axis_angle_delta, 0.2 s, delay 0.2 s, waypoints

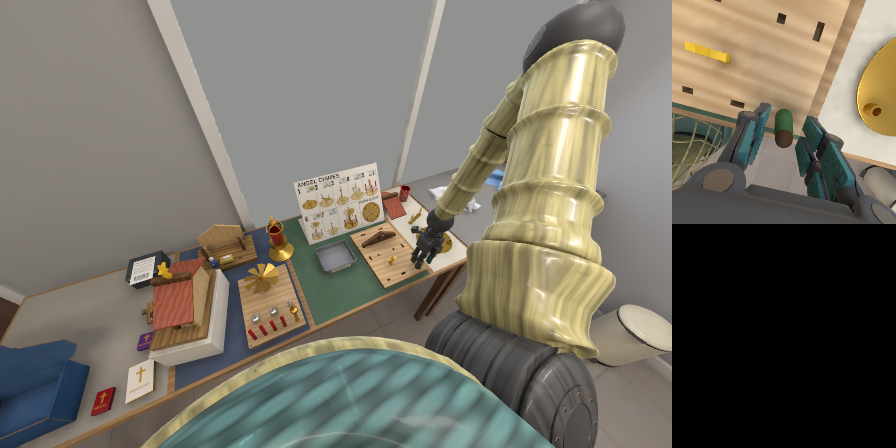R 412 -622 56, 0 0 -100, -10 -99 0, 44. Base. Camera 120 -42 826, 60 -35 -72, -50 -86 0

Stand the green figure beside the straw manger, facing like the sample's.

position: 0.1 0.2 0.0; rotation: 0.12 0.31 0.94 0.4; gripper: 0.4
base: 0.0 0.0 0.0
